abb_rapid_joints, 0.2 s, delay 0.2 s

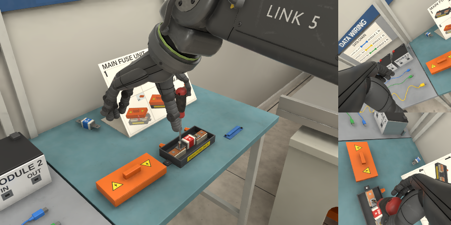R joints 105 18 -119 87 93 -58 56, 537 -31 242, -37 -8 -93, 90 20 -38, 42, tips 13 12 104, 18 67 106, 3 67 105, -10 67 102, -23 69 92. L joints 38 111 -23 128 95 -60 33, 399 377 425, 0 0 -100, -100 0 0, 81, tips 13 10 103, 18 -89 104, 3 -90 105, -11 -90 102, -24 -88 86. Torso joints 882. Base. Camera 201 678 648, 40 -76 -51, -89 -46 -1
T_ROB_R: MoveAbsJ [104.9,17.8,-118.5,87.2,93.5,-58.4,55.8], vmax, fine, tool0;
T_ROB_R: g_MoveTo 42.1;
T_ROB_R: Set_thumb [12.8,12.1,104.5];
T_ROB_R: Set_index [17.7,67.2,105.8];
T_ROB_R: Set_middle [3.3,66.6,105.4];
T_ROB_R: Set_ring [-10.2,67.1,101.8];
T_ROB_R: Set_little [-22.6,68.6,92.2];
T_ROB_L: MoveAbsJ [37.9,111.0,-22.7,128.2,94.6,-60.4,32.6], vmax, fine, tool0;
T_ROB_L: g_MoveTo 80.6;
T_ROB_L: Set_thumb [12.6,10.4,103.3];
T_ROB_L: Set_index [17.7,-89.0,104.3];
T_ROB_L: Set_middle [3.4,-89.5,105.2];
T_ROB_L: Set_ring [-10.6,-90.1,102.1];
T_ROB_L: Set_little [-23.7,-87.9,85.7];
Set_torso [882.5];
Set_base [0.0,0.0,0.0];

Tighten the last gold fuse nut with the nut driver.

T_ROB_R: MoveAbsJ [98.3,19.8,-109.8,81.6,104.0,-59.4,-12.3], vmax, fine, tool0;
T_ROB_R: g_MoveTo 42.2;
T_ROB_R: Set_thumb [12.9,12.2,104.5];
T_ROB_R: Set_index [17.7,68.0,105.8];
T_ROB_R: Set_ring [-10.2,67.1,101.7];
T_ROB_R: Set_little [-22.6,67.9,92.1];
T_ROB_L: MoveAbsJ [37.9,111.0,-22.4,128.1,94.7,-60.7,32.5], vmax, fine, tool0;
Set_torso [881.3];
